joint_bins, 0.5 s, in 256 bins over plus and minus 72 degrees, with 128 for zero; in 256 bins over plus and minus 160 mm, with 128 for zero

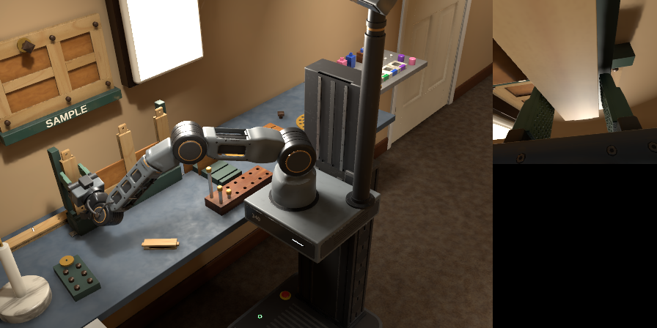R joints 34 69 66 -129 82 -36, 532 -498 1041, 1 -94 35, 100 1 -1, 52. Torso joints 542. Base. Camera 1063 882 1964, -56 -61 -56, -71 70 -5

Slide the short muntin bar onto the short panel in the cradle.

126 126 132 130 131 129 151 128 128 128 128
